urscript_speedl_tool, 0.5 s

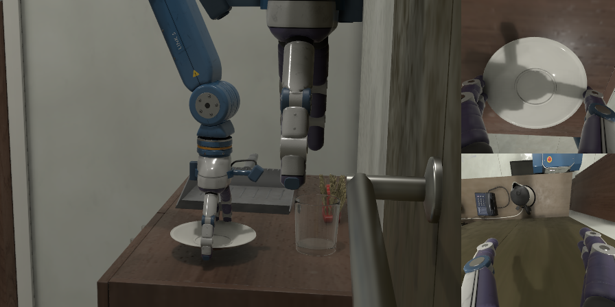R 56 115 592, 0 100 0, 14 0 99, 126, tips 0 -75 146, 12 74 147, -12 74 147. L -25 397 1237, 0 100 1, -13 1 -99, 126, tips 0 76 144, 12 -84 140, -12 -84 140. Camera 1229, 0 20 98, 100 -1 0

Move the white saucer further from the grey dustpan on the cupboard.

speedl(in_tool([0.000, 0.000, 0.000, 0.00, 0.00, 0.00]), a=5) # right
rq_move(0) # right
set_thumb([0.000, 0.000, 0.000]) # right
set_index([0.000, 0.000, 0.000]) # right
set_middle([0.000, 0.000, 0.000]) # right
speedl(in_tool([-0.001, 0.008, 0.030, 0.00, 0.00, 0.00]), a=5) # left
rq_move(0) # left
set_thumb([0.000, 0.000, 0.000]) # left
set_index([0.000, 0.000, 0.000]) # left
set_middle([0.000, 0.000, 0.000]) # left
